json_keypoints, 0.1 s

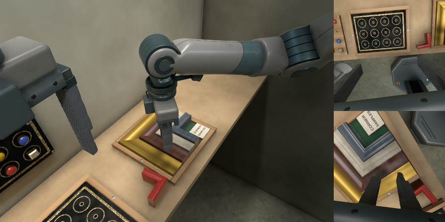R 583 -61 73, 0 0 -100, -68 73 0, 34. L 563 231 300, 0 0 -100, 0 -100 0, 128. Base. Camera 342 271 553, 43 -61 -67, -84 -54 -5
{"right": {"points": [583.3, -60.4, 193.1, 601.3, -80.5, 73.1, 564.3, -41.1, 73.1]}, "left": {"points": [563.7, 230.7, 420.4, 563.4, 156.6, 300.5, 563.5, 304.6, 300.3]}, "base": [0.0, 0.0, 0.000]}

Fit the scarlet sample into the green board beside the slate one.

{"right": {"points": [575.7, -19.3, 192.4, 586.7, -44.0, 72.4, 563.4, 4.7, 72.4]}, "left": {"points": [563.7, 230.7, 420.3, 563.5, 156.7, 300.4, 563.5, 304.7, 300.3]}, "base": [-0.1, 0.1, 0.000]}
